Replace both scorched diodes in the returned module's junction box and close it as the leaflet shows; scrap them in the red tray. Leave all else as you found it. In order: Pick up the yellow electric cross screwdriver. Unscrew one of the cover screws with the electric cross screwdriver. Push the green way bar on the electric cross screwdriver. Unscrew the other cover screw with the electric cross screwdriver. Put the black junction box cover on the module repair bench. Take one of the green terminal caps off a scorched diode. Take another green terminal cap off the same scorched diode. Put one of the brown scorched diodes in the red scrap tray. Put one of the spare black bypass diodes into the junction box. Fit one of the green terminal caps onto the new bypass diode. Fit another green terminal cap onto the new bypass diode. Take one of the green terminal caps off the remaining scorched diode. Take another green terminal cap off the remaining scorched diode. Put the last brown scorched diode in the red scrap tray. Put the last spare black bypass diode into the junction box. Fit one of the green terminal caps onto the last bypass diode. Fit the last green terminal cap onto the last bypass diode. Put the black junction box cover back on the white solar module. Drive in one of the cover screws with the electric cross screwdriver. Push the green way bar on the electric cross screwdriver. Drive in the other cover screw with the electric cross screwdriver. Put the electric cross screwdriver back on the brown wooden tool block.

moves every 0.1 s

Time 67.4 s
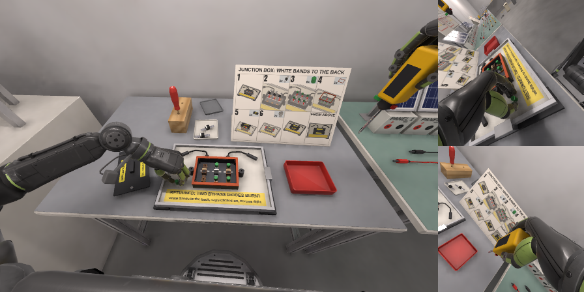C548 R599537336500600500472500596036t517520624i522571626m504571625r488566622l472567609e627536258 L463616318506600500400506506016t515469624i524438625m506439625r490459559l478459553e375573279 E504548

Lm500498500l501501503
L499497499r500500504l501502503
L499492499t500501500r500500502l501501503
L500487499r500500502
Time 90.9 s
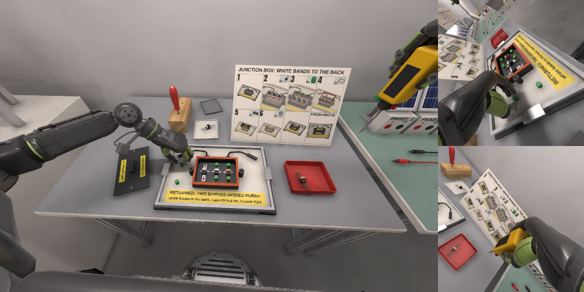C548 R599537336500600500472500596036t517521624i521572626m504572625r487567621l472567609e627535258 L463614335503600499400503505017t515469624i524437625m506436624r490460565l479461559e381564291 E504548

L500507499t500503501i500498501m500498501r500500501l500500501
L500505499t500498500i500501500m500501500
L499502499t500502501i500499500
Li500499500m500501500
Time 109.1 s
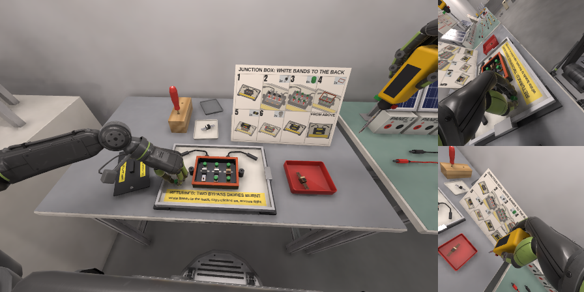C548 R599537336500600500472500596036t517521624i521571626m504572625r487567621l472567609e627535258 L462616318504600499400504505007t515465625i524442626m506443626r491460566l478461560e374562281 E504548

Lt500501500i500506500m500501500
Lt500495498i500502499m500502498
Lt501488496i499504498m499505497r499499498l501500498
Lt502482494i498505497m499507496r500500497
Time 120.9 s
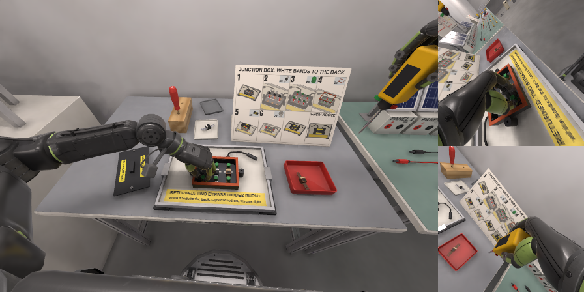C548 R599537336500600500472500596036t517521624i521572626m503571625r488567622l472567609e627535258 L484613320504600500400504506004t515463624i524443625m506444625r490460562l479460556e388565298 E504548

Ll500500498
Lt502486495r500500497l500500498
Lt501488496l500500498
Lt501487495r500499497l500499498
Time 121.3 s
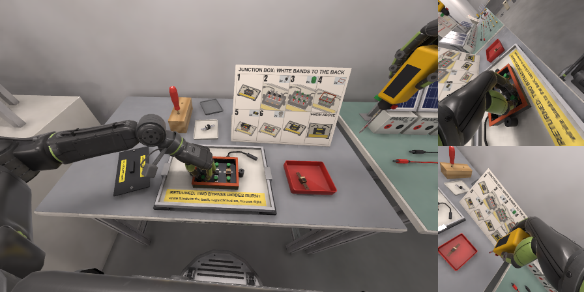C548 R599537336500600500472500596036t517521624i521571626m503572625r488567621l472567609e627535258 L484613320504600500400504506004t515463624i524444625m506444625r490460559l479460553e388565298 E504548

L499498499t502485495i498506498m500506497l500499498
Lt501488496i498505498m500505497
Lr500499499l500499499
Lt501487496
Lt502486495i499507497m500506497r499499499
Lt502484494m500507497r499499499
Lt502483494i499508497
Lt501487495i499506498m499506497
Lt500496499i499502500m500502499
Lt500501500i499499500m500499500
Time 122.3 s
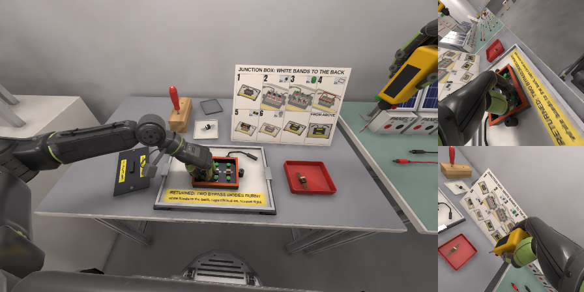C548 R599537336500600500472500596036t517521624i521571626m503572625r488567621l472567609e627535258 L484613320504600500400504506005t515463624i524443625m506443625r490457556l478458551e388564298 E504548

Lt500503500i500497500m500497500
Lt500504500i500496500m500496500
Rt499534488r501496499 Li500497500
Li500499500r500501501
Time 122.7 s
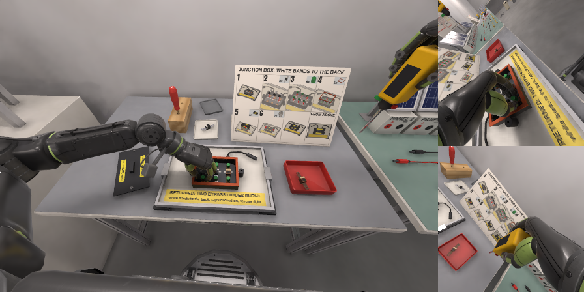C548 R599537336500600500472500596036t517521624i521571626m503572625r488567621l472567609e626535258 L484613320504600500400504506012t514466624i524439625m506440625r490457556l478458551e388564298 E504548

hold
Lt500502500
L500499499
hold
L500498499t500502500
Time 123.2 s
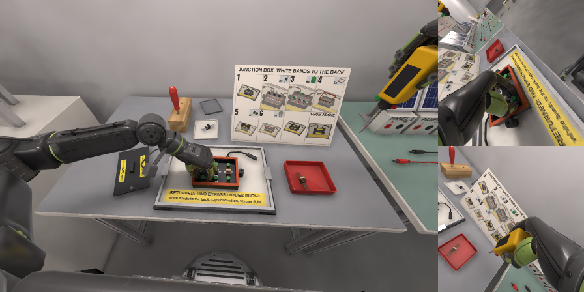C548 R599537336500600500472500596036t516521624i521571626m503572625r488567621l472567609e626535258 L484613320504600500400504506013t514467624i524439625m506439625r490459557l478458551e388564299 E504548

L501496499
L500492499t500501500
L501489499t500499500r500500503l500500502
L507488503500499498500r500501504l500500503
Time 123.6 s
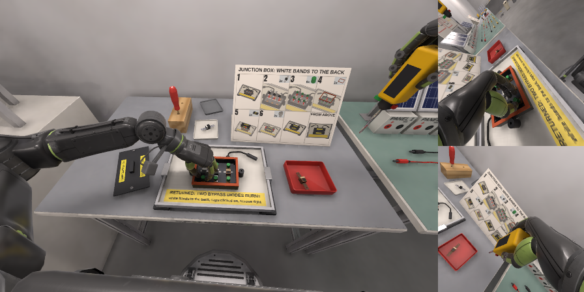C548 R599537336500600500472500596036t516521624i521571626m503572625r488567621l472567609e626535258 L485610320504600500400504505014t514469624i524440625m506439625r490459557l478458552e388563299 E504548

L515490509500500496500i500499500m500499500l500501503
L527495518500500494500r500502504l501502505
L537499524499500492500e528508521
L536501523499500491500r500501503l500500503
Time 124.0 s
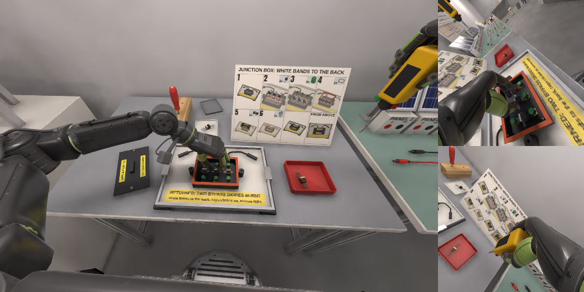C548 R599537336500600500472500596036t516521624i521571626m503572625r488567621l472567609e627535258 L497608327512599499401512505014t514468624i524439625m506438625r490461563l478460557e397565306 E504548

L528503518500500493500l500500502
L515508509501499496500r500500502
L505512503501499498500r500499501
L499511499t501500500r500499501
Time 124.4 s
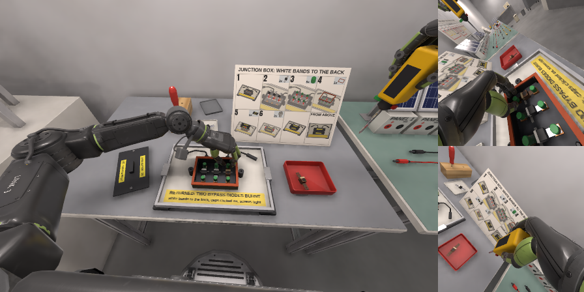C548 R599537335500600500472500596036t516521624i521571626m503572625r488567621l472567609e626535258 L505612332518598499402518505014t514468624i524439625m506438625r490461565l478460559e402570309 E504548

L499508499r500499501l501501501
L499504500
hold
hold
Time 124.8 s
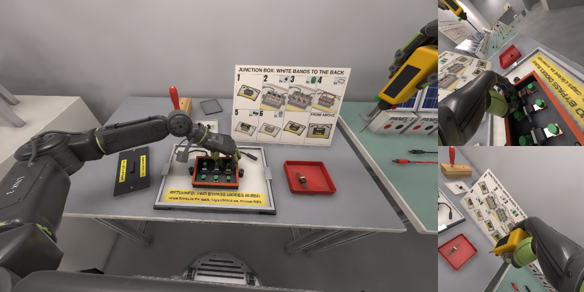C548 R599537336500600500472500596036t516521624i521571626m503572625r488567621l472567609e627536258 L505613332519598499402519505014t515468624i524439625m506439625r490460566l479461560e403571309 E504548

Lt500496500i500504500m500504500
hold
L498502499i500505500m500504500
Li500505500m500505500
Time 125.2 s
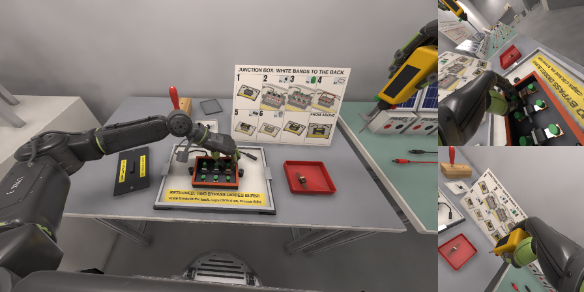C548 R599537336500600500472500596036t516521624i521571626m503572625r488567621l472567609e626535258 L505613332520598499402520505009t515465624i524442626m507441626r490460566l479461560e402571309 E504548

Lt500501500i500502500m500506500
Li499500500m499506500
Lt500494498i499504498m499502498l500500499
Lt501487496i498507497m499505496r500500497l500500498
Lt501483494i498510496m500507495l501500497
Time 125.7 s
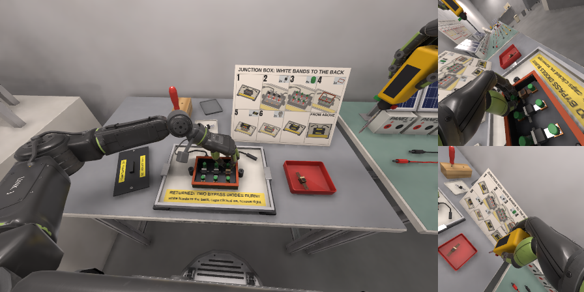C548 R599537336500600500472500596036t516521624i521571626m503572625r488567621l472567609e626535258 L505614332519598499402519505005t515463624i524444625m506444625r490460565l479461559e402571308 E504548

Li498509497r500500497
Lr500500497l501499497
Lr500500497
Lt502487495r500500497l500500498
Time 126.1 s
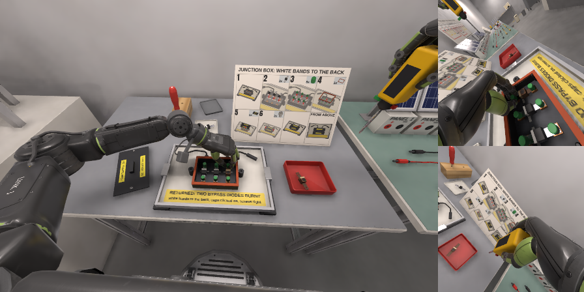C548 R599537336500600500472500596036t516521624i521571626m503572625r488567621l472567609e626535258 L505614332519598499402519504004t515462623i524444625m507444625r490460561l479460555e402571308 E504548

Rt501534488r500496499 Li497510496r500500497l500500498
hold
L499498499r500499497l500499498
L499495499
L498490499
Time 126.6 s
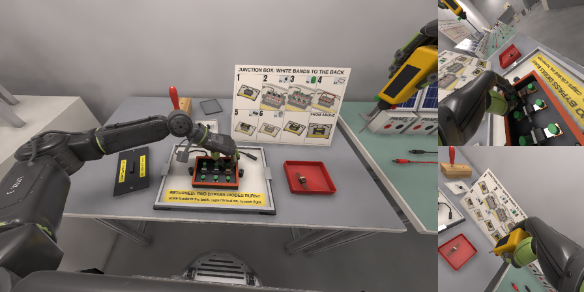C548 R599537336500600500472500596036t516521624i521572626m503572625r487567621l472567609e626535258 L505613332519598499402519504004t515462623i524444625m507443625r490459557l479460553e402571309 E504548

L498483499r500499499l500499499
L494481499
L489484500
L476489501t502486495m499507497r499499499l500499499
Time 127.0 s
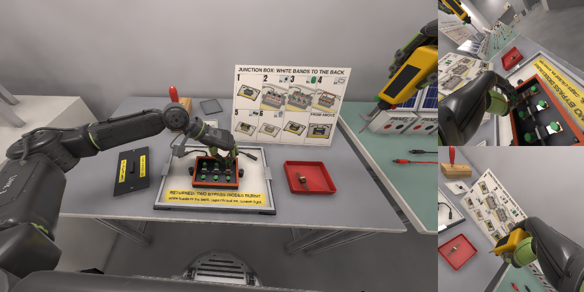C548 R599537335500600500472500596036t516521624i521572626m503572625r487567621l472567609e626535258 L503607332519598499402519504004t515463623i523444625m507444625r490459557l478459552e401568308 E504548

L459495503e473494482
L445499503
L438499504500501501500
L439499504
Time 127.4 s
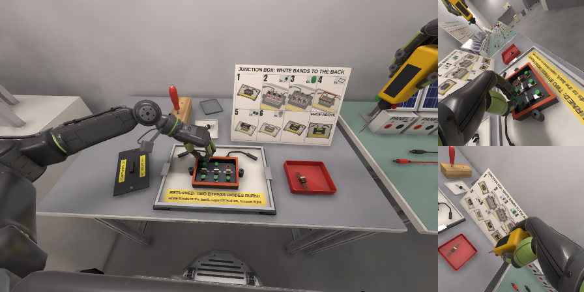C548 R599537336500600500472500596036t516521624i521572626m503572625r487567621l472567609e626535258 L482606334518598499402518505004t516463623i523444625m506444625r490458556l478458551e387566297 E504548

L445499504500500501500
L458503502
L473508501
L487513501
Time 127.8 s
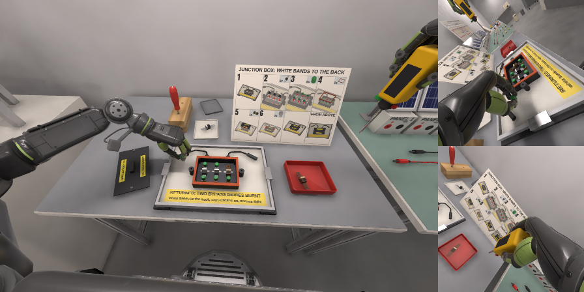C548 R599537336500600500472500596036t516521624i521572626m503572625r487567621l472567609e627535258 L464607336518598500402518505004t516463623i523444625m506444625r490458556l478458551e379566288 E504548

L495515500e500502499
L499516499t501485495m500506498r500499500e501501501
L500515499500500501500
L500512499
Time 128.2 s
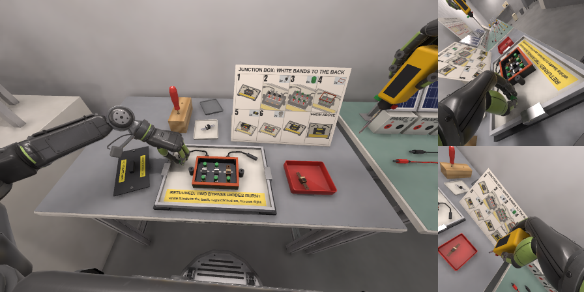C548 R599537336500600499472501596036t516521624i521572626m503572625r487567621l472567609e627535258 L463614336517598499402517505003t516462623i523444625m506444625r490457556l478458551e379567287 E504548

L499508499
L499504499
L499502499
hold
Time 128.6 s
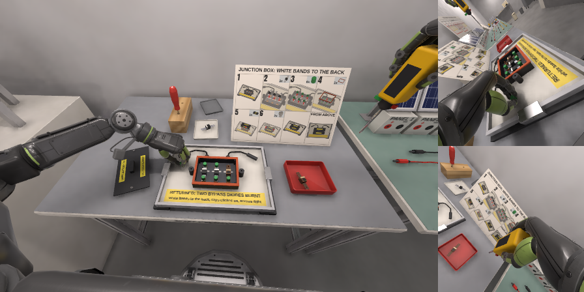C548 R599537336500600500472500596036t516521624i521572626m503572625r487567621l472567609e627535258 L463616336517599499402517505003t515462623i523444625m506443626r490457556l478458551e379568287 E504548

hold
Lt500493498i499505499m500504499
Lt500501500i500499500m500501500
Lt500502500i500498500m500498500
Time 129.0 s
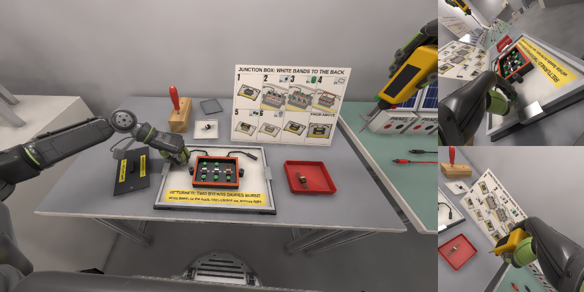C548 R599537336500600500472500596036t516521624i521572626m503572625r487567621l472567609e627535258 L463616336517599499402517505004t516462624i524444626m506442626r490457556l478458551e379568288 E504548

Lt500504500i500496499m500497499
Li500497500m500497499
hold
Lt500504501
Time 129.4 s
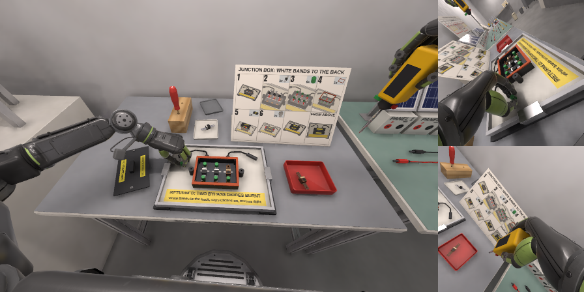C548 R599537336500600500472500596036t516521624i521572626m503572625r487567621l472567609e627535258 L463616336517599499402517505009t516463623i524440625m506439625r490457556l478458551e379568287 E504548

Lt500505501
L499499498
L499495498t499506501
L498489499t500505501
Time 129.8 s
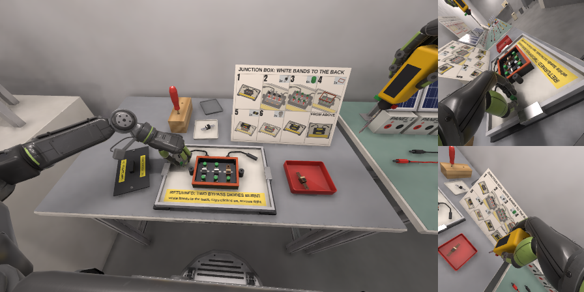C548 R599537336500600500472500596036t516521624i521572626m503572625r487567621l472567609e627535258 L463616336517599499402517505013t515467623i524440625m506439625r490457556l478458551e379567287 E504548

L499483499t500501501m500499500r500501502l500501502
L501482498i500499500r500501504l500501503
L505483497r500503505l501502506
L515487493500500499500r500501506l501501503
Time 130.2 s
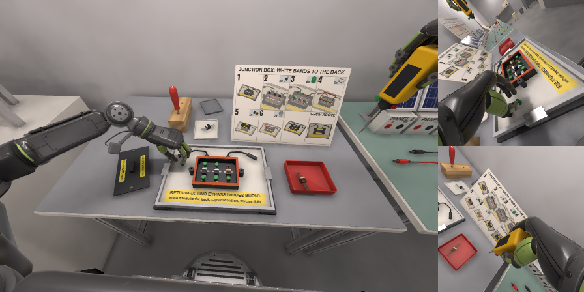C548 R599537336500600500472500596036t516521624i521572626m503572625r487567621l472567609e627535258 L464609335517599499402517505015t515468624i524439625m506438625r490459560l478459554e379566288 E504548

L529493488r500500504l501502503
L542498482r500500504l501501503
L551499478500501499500r500500502e518501522
L555499476r500500502
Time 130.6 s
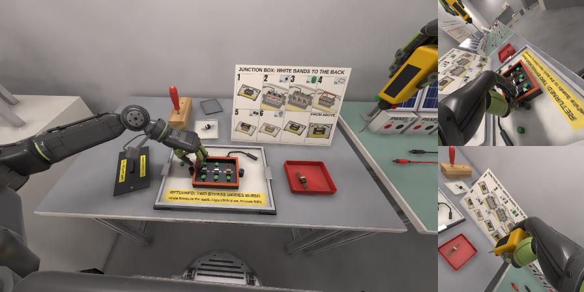C548 R599537336500600500472500596036t516521624i521572626m503572625r487567621l472567609e627535258 L481608329518598499402518505015t515468624i524439625m506438625r490460565l479461558e385566294 E504548

L555499476r500500501l500500501
L549500478500500499500
L538501482
L523504488
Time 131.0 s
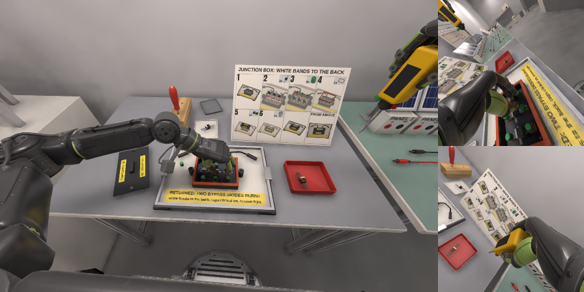C548 R599537336500600500472500596036t516521624i521572626m503572625r487567621l472567609e626535258 L500608321518598498402518506015t515468624i524439625m506438625r490460566l479461559e396568305 E504548

L509510494501500499500
L501512498
L499510499500500499500
L499505500
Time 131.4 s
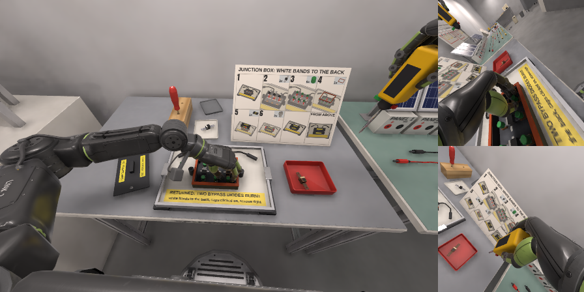C548 R599537336500600500472500596036t516521624i521572626m503572625r487567621l472567609e626535258 L504613319519598499402519506015t515468624i524439625m506438625r490460566l479461559e398571306 E504548

L499502499
L499500499
hold
hold
Lt500495500i500505500m500505500
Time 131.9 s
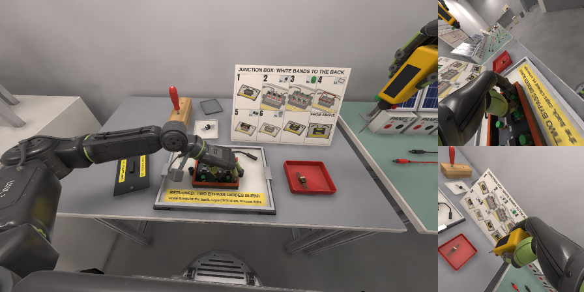C548 R599537336500600500472500596036t516521624i521572626m503572625r487567621l472567609e626535258 L504613319519598499402519506014t515468624i524439625m506438625r490460566l479461559e398571306 E504548

hold
Lt500495500i500506500m500505500
Lt500496500i500500499m500500499
Lt500499499i499503499m500501499
Lt500493497i499505498m500505498r500500499l500500499
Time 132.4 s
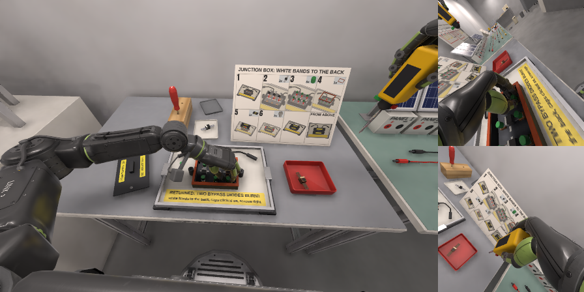C548 R599537336500600500472500596036t516521624i521572626m503572625r487567621l472567609e626535258 L504613319519598499402519506007t515463625i524441626m506441625r490460566l479461559e398571306 E504548

Lt501488495i498509497m500508497r500500497l501500497
Lt501485494i498511496m499510496
Lr500500497l501499497
Lt501486495r500500497l501499498
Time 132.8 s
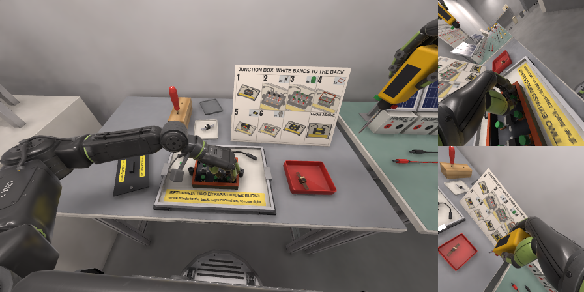C548 R599537336500600500472500596036t516521624i521572626m503572625r487567621l472567609e626535258 L504613319519598499402519506003t515461623i524443625m505443625r490460562l479460556e398571306 E504548

Ll500500498
Li498509497r500500497l500500498
Ll500500498
L499497499
L499493499r500499497l500499498
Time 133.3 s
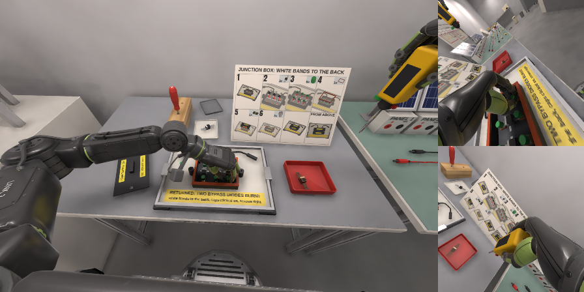C548 R599537336500600500472500596036t516521624i521572626m503572625r487567621l472567609e626535258 L504613319519598499402519506003t515461623i525443625m505443625r490460559l479460553e398571306 E504548

L499488499
L498481499
L490483499e493488498
L477488499t501485495r500499499l500499499
